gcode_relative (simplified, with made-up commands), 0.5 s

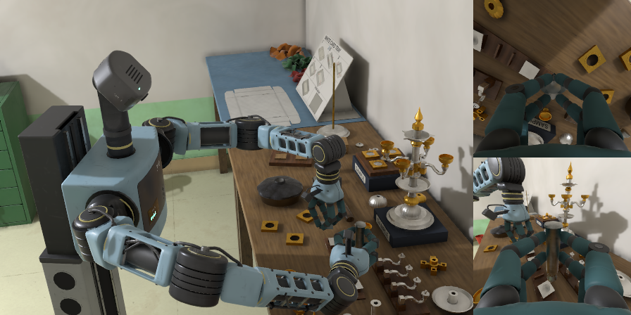R 615 -41 184, 26 96 -4, 97 -26 3, 14, tips 18 -14 131, 19 17 130, -19 16 130, -19 -15 130. L 542 160 98, -1 1 -100, -73 69 1, 2, tips 19 11 130, 19 -7 131, -19 -10 130, -19 13 131. Base. Camera 528 -1170 967, -15 88 -45, 99 13 -6

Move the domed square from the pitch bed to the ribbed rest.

T1 G91 G1 X0.0 Y-0.9 Z0.0 A0.0 B0.0 C0.0 S0.0
T2 G91 G1 X39.7 Y-78.3 Z-8.4 A0.1 B-0.2 C5.4 S0.0
